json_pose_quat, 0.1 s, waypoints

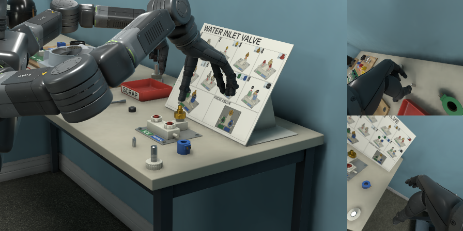R 532 -204 202, 0 0 -100, 92 38 0, 96, tips 15 -12 123, 21 106 124, 4 106 125, -13 107 122, -28 104 102. L 550 607 61, 0 0 -100, -27 -96 0, 12, tips 15 -28 124, 15 -67 126, 7 -44 74, -10 -40 66, -21 -39 59. Camera 261 -1452 564, 15 94 -31, 99 -16 1
{"right": {"position": [0.532, -0.204, 0.202], "rotation": [0.000, -0.556, -0.831, -0.001], "gripper": 0.096, "thumb": [0.015, -0.012, 0.123], "index": [0.021, 0.106, 0.124], "middle": [0.004, 0.106, 0.125], "ring": [-0.013, 0.107, 0.122], "little": [-0.028, 0.104, 0.102]}, "left": {"position": [0.550, 0.607, 0.061], "rotation": [0.002, -0.991, 0.134, 0.002], "gripper": 0.012, "thumb": [0.015, -0.028, 0.124], "index": [0.015, -0.067, 0.126], "middle": [0.007, -0.044, 0.074], "ring": [-0.010, -0.040, 0.066], "little": [-0.021, -0.039, 0.059]}}

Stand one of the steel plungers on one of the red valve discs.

{"right": {"position": [0.533, -0.203, 0.202], "rotation": [0.003, -0.556, -0.831, 0.000]}, "left": {"position": [0.549, 0.605, 0.046], "rotation": [0.001, -0.990, 0.139, 0.008], "index": [0.015, -0.066, 0.125], "middle": [0.007, -0.044, 0.073], "ring": [-0.010, -0.040, 0.065]}}
